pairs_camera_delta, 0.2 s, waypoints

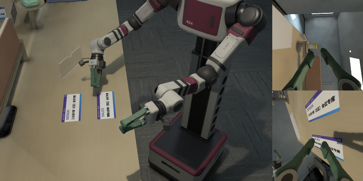R -206 -31 1511, -3 98 -21, 39 21 90, 20. L -38 120 1003, -82 37 -43, 13 -62 -78, 20. Camera 1043, 0 -76 -65

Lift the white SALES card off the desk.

R: position x=+0 y=+0 z=+0 rotation rx=+0.0 ry=+0.2 rz=-0.1 | L: position x=-1 y=+0 z=+0 rotation rx=+0.0 ry=+0.0 rz=-0.1
